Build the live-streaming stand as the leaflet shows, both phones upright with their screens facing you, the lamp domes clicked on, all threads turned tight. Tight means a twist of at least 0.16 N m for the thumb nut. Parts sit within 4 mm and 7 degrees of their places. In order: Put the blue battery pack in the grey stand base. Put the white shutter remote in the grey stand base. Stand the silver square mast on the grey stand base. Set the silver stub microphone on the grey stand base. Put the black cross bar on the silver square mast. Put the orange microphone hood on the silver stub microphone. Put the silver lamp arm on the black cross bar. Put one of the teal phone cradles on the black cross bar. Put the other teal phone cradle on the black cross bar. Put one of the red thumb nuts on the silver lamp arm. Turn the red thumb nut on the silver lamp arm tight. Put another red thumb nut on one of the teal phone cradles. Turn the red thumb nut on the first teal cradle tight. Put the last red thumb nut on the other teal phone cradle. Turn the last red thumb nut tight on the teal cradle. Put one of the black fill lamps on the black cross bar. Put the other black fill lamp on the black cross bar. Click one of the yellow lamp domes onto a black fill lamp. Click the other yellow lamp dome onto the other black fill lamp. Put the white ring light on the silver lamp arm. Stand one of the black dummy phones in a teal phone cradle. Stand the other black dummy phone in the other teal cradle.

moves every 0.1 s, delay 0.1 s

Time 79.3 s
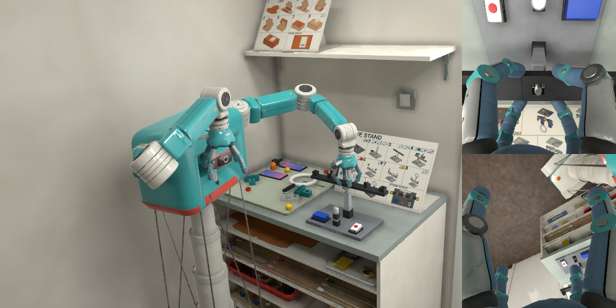C519 R480622571500600500554500584126t500427623i572500623m500572623r428500623e439594519 L596692671500600499400500502046t500529622i530500622m500469622r469500622e568614735

L500499500i459498474m502543472r542498472
L500501501i459498474m502543472r542498472
L499502501i459498474m502543472r542498472
Li459498473m503543472r542498472
L499499500i459498473m503543472r542498472
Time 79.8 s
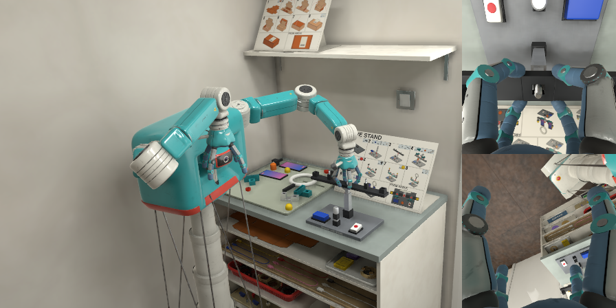C519 R480622571500600500554500584126t500427623i572500623m500572623r428500623e439594519 L596693671500600499400500502046t500529622i530500622m500469622r469500622e568615735

Li459498473m503542472r542498472
Li459498473m503542472r542498472
Li459498473m503543472r542498472
L499502500i459498473m503543472r542498472
L499505500i459498473m503542472r542498472
L499507501i459498473m503542472r542498472
L499507501i459498473m503543472r542498472
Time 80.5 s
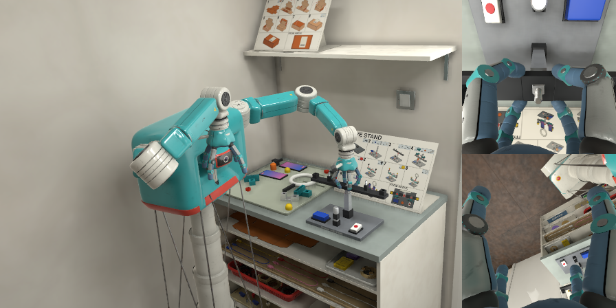C519 R480622571500600500554500584126t500427623i572500623m500572623r428500623e439594519 L596695671500600499400500502046t500529622i530500622m500469622r469500622e568616734

L499507500i459498473m503543472r542498472
L499507500i459498473m503543472r542498472
L500505500i459498473m503542472r542498472
L500503500i459498473m503542472r542498472
Li459498473m503543472r542498472
